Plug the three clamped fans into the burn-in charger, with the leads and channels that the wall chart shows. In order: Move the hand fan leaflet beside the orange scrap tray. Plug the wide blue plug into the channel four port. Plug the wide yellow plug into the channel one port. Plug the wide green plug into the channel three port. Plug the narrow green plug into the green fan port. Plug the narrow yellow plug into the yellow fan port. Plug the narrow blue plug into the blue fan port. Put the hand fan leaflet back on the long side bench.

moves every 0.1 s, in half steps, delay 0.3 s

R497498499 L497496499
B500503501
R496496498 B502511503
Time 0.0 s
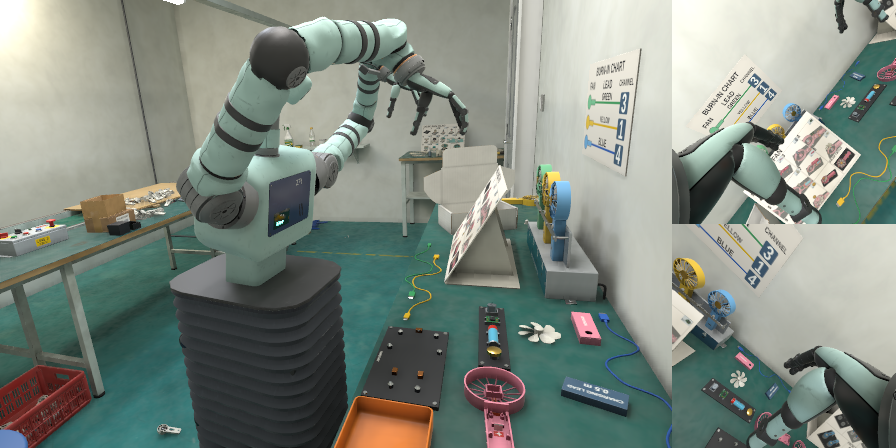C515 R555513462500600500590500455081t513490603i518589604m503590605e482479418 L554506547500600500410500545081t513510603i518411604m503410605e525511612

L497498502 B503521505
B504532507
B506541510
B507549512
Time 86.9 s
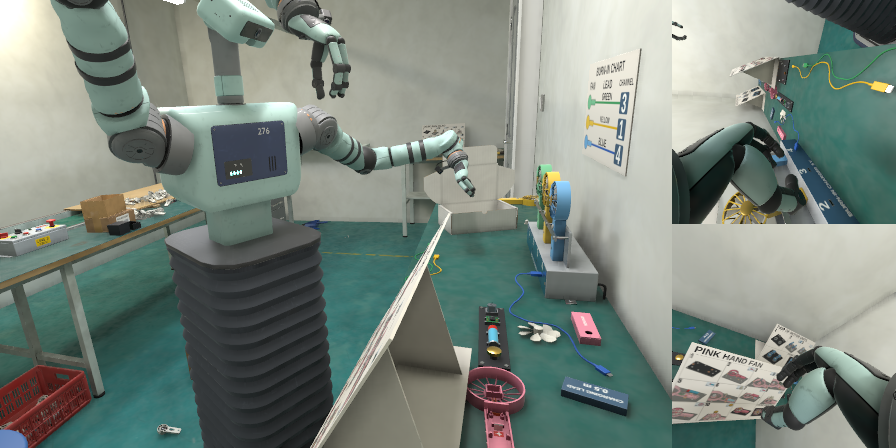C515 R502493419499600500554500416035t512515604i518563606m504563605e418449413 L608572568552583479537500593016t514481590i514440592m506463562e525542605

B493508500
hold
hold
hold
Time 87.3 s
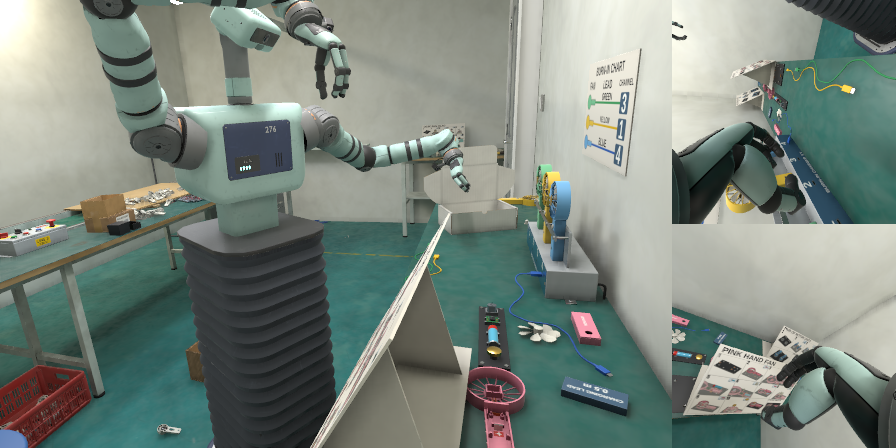C515 R502492431500600499554500416035t512515604i518563606m504563605e419449423 L609572581552582479537500593016t514481590i514440592m506463562e526542614

hold
hold
hold
hold
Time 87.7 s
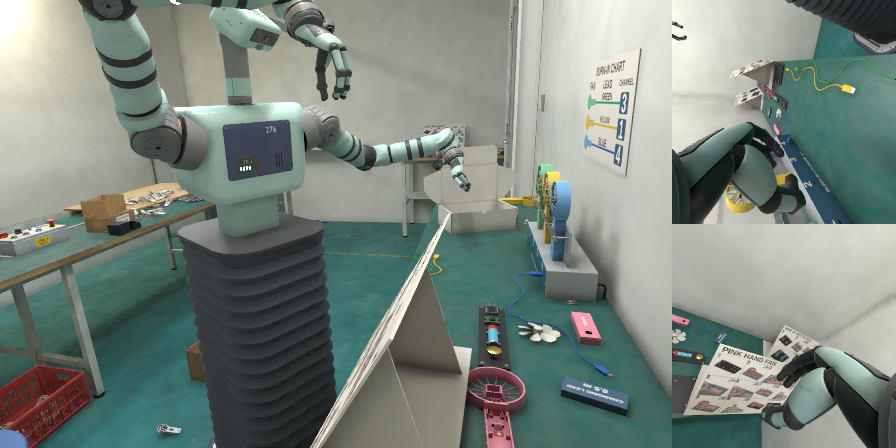C515 R503493430499600500554501416035t512515604i518563606m504563605e419449424 L610572579552583479537500593016t514481590i514440592m506463562e527542615

hold
hold
L484508491502482506500
L473520485505462514500
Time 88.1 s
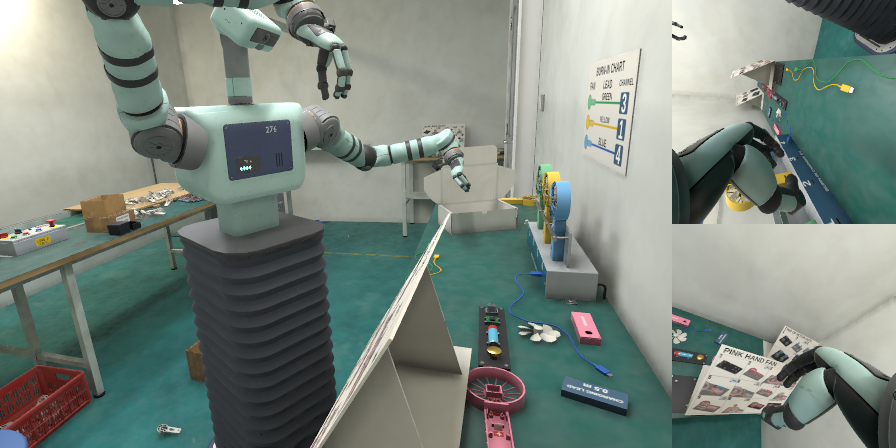C515 R503493431499600500554500416035t512515604i518563606m504563605e419449424 L610572580552583479537500593016t514481590i514440592m506463562e527542615

L462530480505446521500
L454538476503434525500
L451540471498430526500
L451540468494430526500e461508510
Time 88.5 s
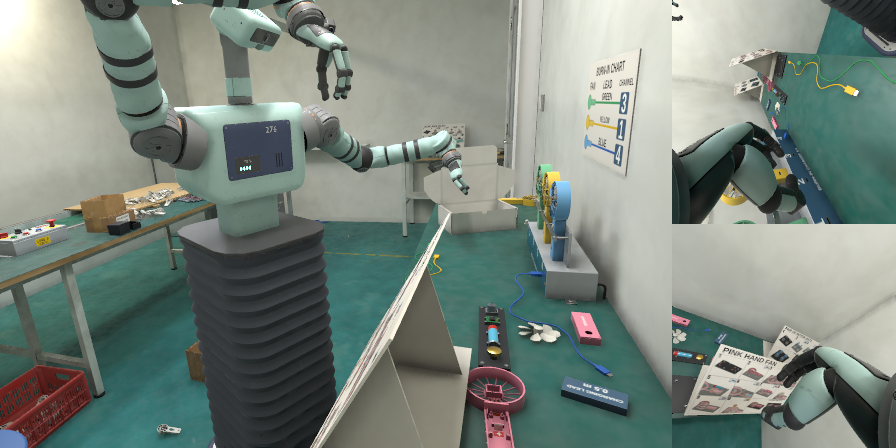C515 R503493430499600500554500416035t512515604i518563606m504563605e419449424 L607575579550586488524500597016t514481590i514440592m506463562e522543617

L452540470489430527500e466516504
L452542472488430525500e467524498
L450542474484430523500e463536489
L453542474480430521500e458550478
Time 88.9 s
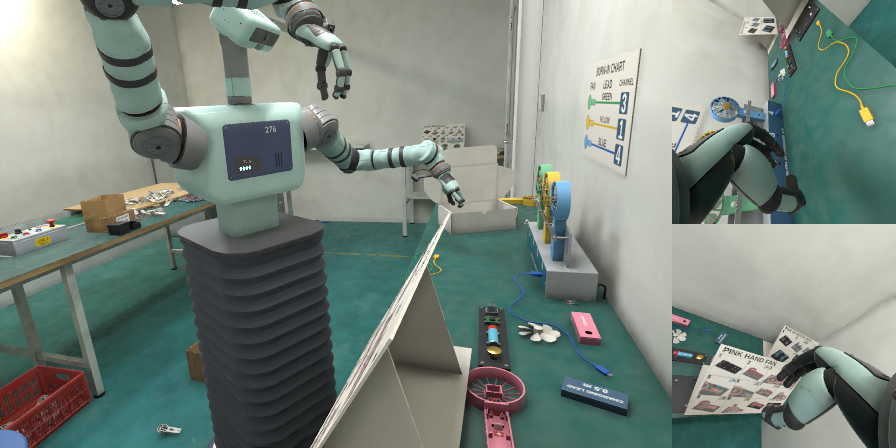C515 R503493431499600500554500416035t512515604i518563606m504563605e420449424 L595586572529595511466500594016t514481590i514440592m506463562e510546620

L452550472479428519500e451566464
L453556474479432515500
L469554483487456509500
L485546493493482505500
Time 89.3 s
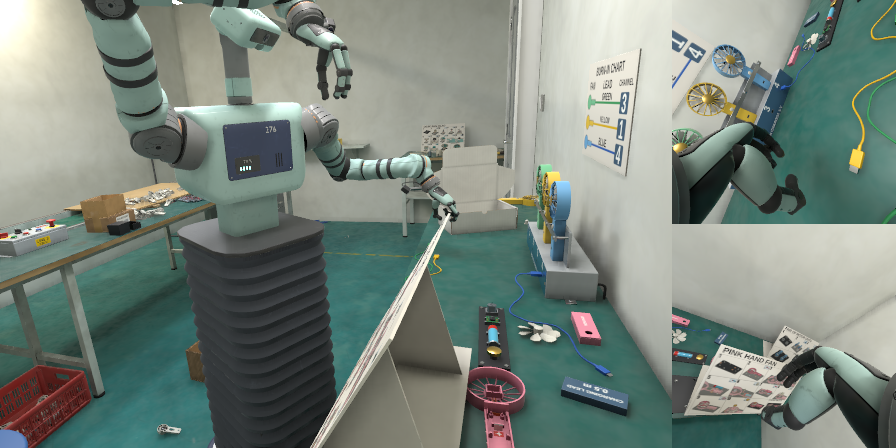C515 R503493431499600500554500416035t512515604i518563606m504563605e420449424 L586595567509599509427500568016t514481590i514440592m506463562e504552618

L494526499
L497506499
hold
hold
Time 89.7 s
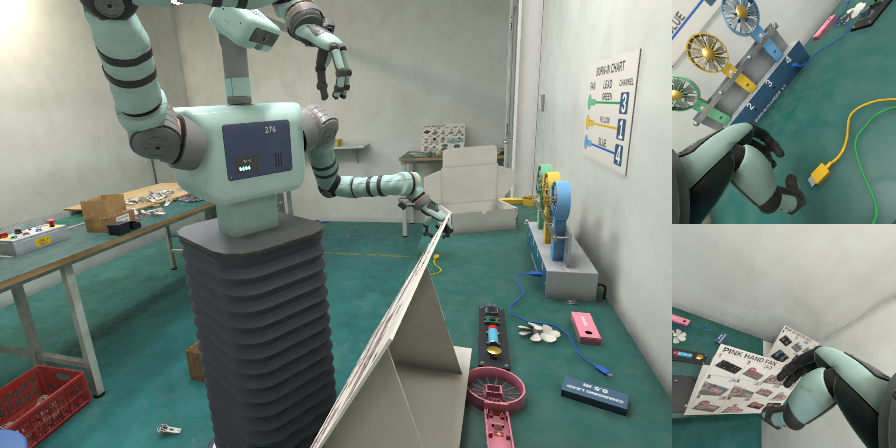C515 R503493430499600500554500416035t512515604i518563606m504563605e420449424 L579607563500600500408500540016t514481590i514440592m506463562e495564610

hold
hold
L498496501
L499496503
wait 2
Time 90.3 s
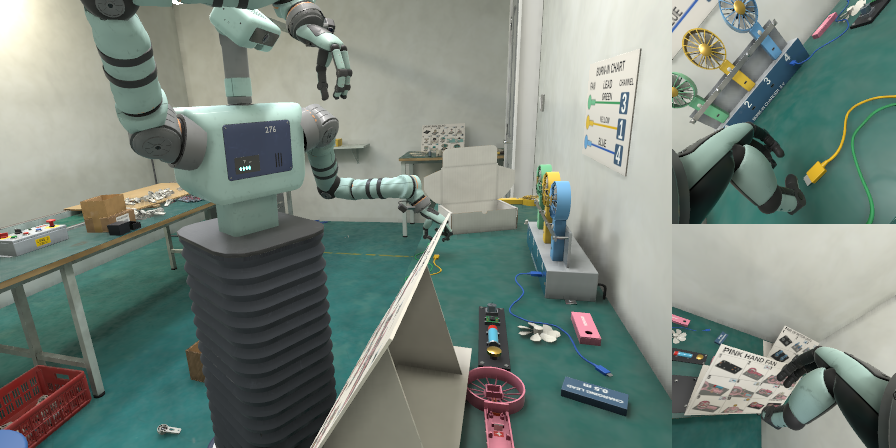C515 R503493431499600500554500416035t512515604i518563606m504563605e420449424 L579608563500600500408500540016t514481590i514440592m506463562e494565609

hold
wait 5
L497506495499498498500
L494516492
L492526488502498499500
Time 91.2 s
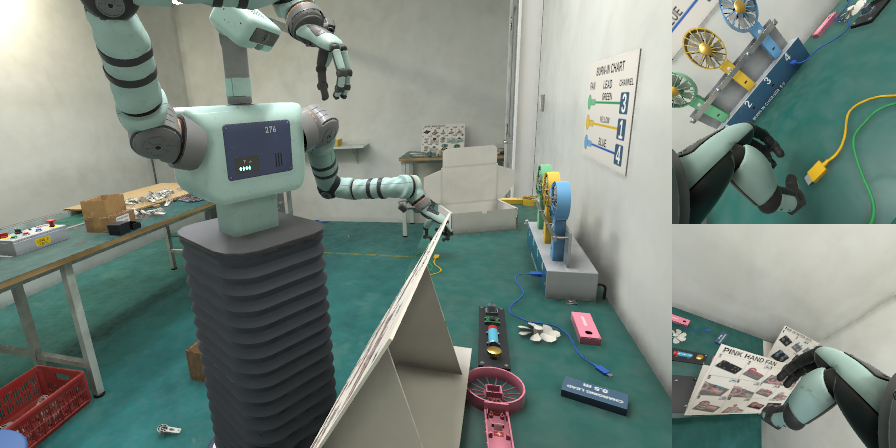C515 R503493431499600500554500416035t512515604i518563606m504563605e420449424 L579608563500600500408500540016t514481590i514440592m506463562e495564609

L489532488502498499500
L490536490500498500500
L494536492500498500500
L498528497
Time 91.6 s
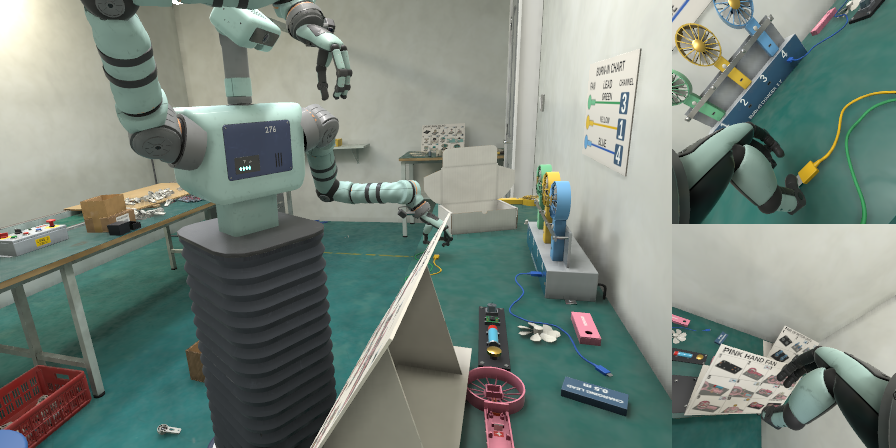C515 R503493431499600500554500416035t512515604i518563606m504563605e420449424 L578614561500600500408500538016t514481590i514440592m506463562e492568606

L497518499
L497508499
hold
hold
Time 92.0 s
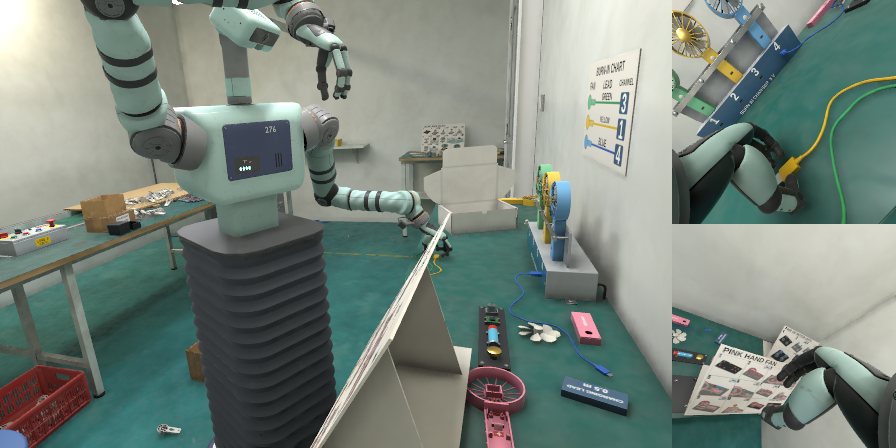C515 R503493431499600500554500416035t512515604i518563606m504563605e420449424 L578621560500600500407500537016t514481590i514440592m506463562e491570603

hold
Lt501495500i501505500
hold
Li500505500
Li500505500
Lt500499500i500505500
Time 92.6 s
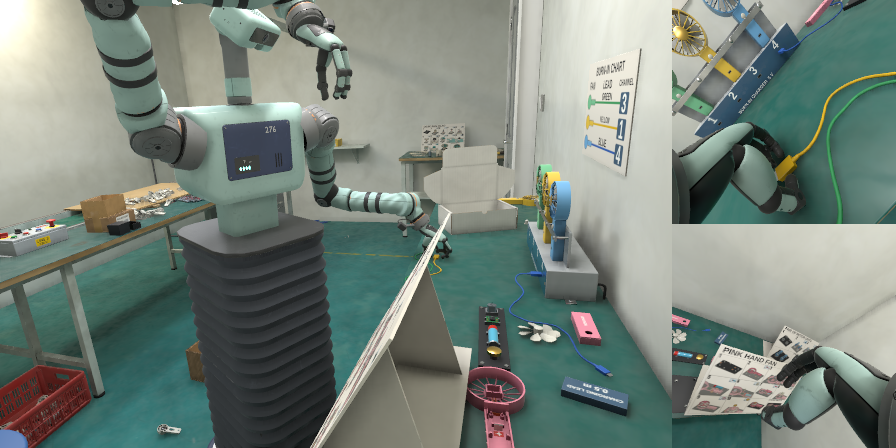C515 R503493431499600500554500416035t512515604i518563606m504563605e420449424 L578622560500600500407500537015t514480590i514441592m506463562e491570603

Lt500499500i501505500
Lt500498500i501505500
Lt500500499i500501499
Lt500498499i500503498m500500499
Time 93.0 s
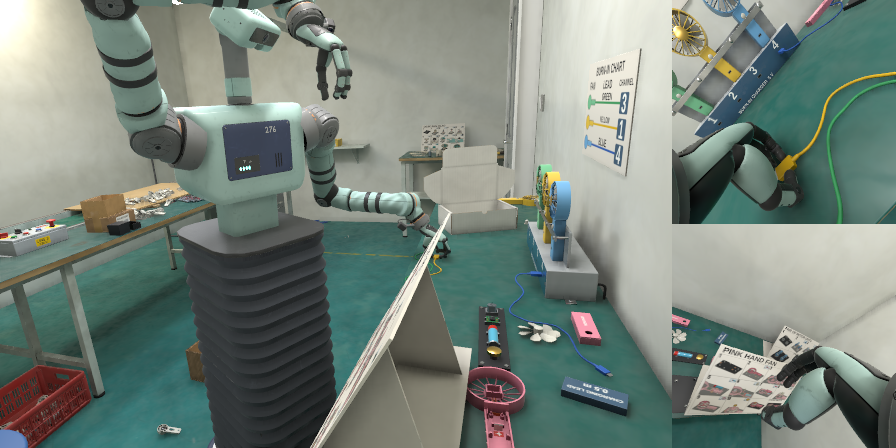C515 R503493431499600500554500416035t512515604i518563606m504563605e420449424 L578622560500600500407500537007t515476591i515448592m506463562e491570603

Lt501495497i501505496m500500497
Li501505497
Lt500494498i501506498m500500497
Lm500500497
